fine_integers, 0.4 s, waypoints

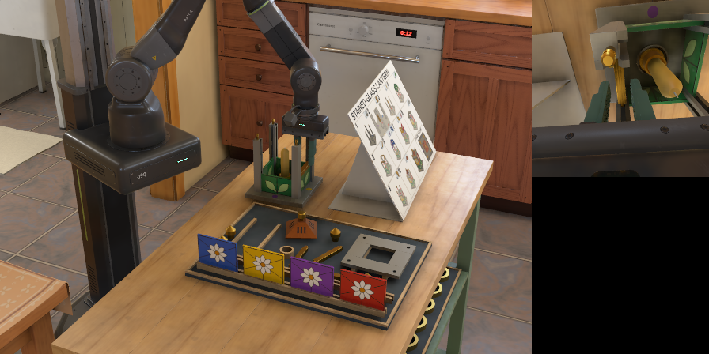R 413 273 96, 0 0 -100, -91 -42 0, 24. Base. Camera 1669 -991 958, -66 59 -46, 67 74 -1
41277,27257,9606,26460,-16887,0,2425,0,0,0

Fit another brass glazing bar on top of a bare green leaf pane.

42989,26036,18681,26247,-17235,9,2425,-9,16,0
